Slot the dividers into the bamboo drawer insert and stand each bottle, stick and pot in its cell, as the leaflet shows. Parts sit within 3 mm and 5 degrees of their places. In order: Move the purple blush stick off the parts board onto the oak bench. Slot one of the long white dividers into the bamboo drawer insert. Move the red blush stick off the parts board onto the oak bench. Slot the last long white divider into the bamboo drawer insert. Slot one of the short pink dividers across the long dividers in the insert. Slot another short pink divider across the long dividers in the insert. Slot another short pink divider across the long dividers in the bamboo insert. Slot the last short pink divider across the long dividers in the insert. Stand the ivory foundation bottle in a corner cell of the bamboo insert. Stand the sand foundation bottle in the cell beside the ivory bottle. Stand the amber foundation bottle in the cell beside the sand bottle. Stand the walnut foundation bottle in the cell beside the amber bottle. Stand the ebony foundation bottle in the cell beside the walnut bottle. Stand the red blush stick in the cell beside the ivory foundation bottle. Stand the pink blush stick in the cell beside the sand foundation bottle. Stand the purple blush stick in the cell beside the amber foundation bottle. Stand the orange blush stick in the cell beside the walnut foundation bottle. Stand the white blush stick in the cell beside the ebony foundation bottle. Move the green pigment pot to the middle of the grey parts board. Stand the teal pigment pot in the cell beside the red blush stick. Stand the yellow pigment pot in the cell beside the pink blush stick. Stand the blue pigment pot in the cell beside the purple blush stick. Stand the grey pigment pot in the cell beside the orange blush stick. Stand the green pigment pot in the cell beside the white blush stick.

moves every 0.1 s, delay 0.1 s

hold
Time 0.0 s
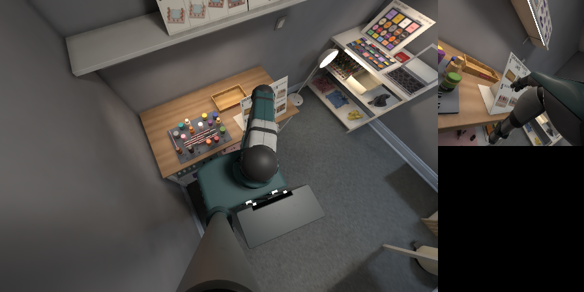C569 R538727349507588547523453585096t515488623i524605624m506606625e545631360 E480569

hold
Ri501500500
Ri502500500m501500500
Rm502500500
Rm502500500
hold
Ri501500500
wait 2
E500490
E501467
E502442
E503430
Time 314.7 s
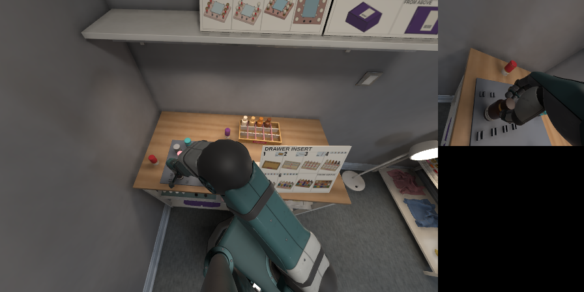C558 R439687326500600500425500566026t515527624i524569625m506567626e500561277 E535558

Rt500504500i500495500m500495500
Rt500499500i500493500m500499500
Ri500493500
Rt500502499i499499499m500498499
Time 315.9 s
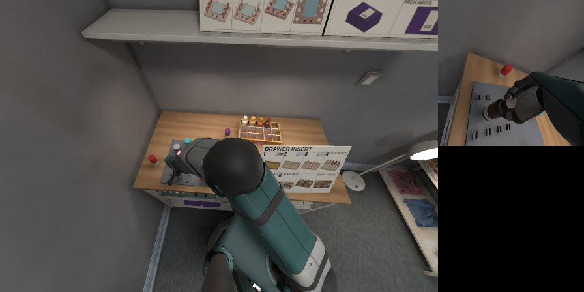C558 R440677326500600500426500567018t515529624i524563625m506563626e503556275 E535558

R531465517500507500500t501517495i498492498m499491496
R541478524500509500500
R546488527500510500500
R548494529500511500500
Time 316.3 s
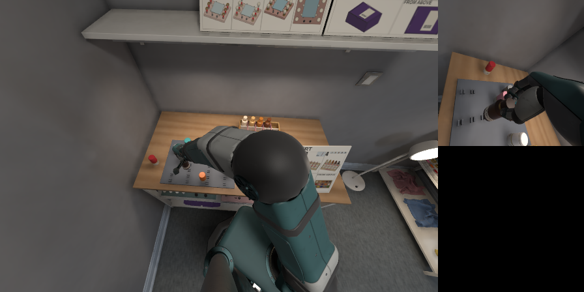C558 R454664334500600500434500575018t515530624i524563625m506563625e514547271 E535558

R549496529500512500500
R549497529500511499500
R550497529500511499500
R550496529500512500500
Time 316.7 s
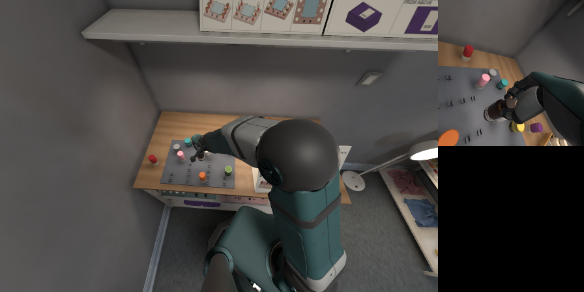C558 R474662347500600500447500585018t515530624i524563625m506563625e523544274 E535558

R550496529500512500500
R550496529500511499500
R550496529500511499500
R550496529500511500500
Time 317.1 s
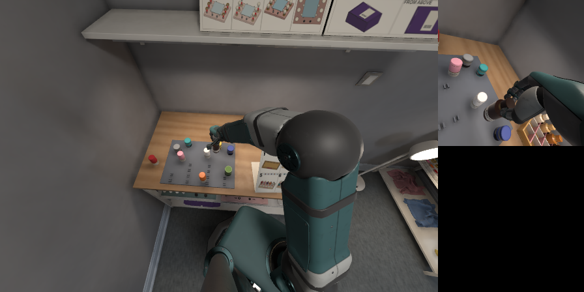C558 R495661359500600499463500593018t515530624i524563625m506563625e531544277 E535558

R551496529501511500500
R551496528501511500500
R550496528500510500500
R550496528500510499500
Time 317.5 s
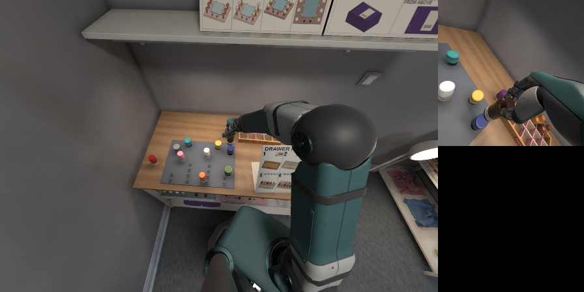C558 R516659371500600500479500598018t515530624i524563625m506563625e538545281 E535558

R550496528500510500500
R551496528500510500500
R551496528500509500500
R550497528501509500500
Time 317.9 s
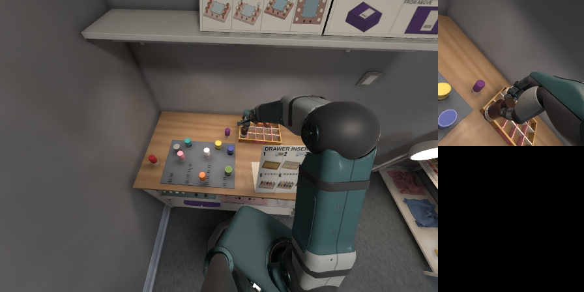C558 R537658384500600499494501600018t515530624i524563625m506563625e546548287 E535558

R549496527501509500500
R550496527500508499500
R550496527500508499500
R549496527501508500500
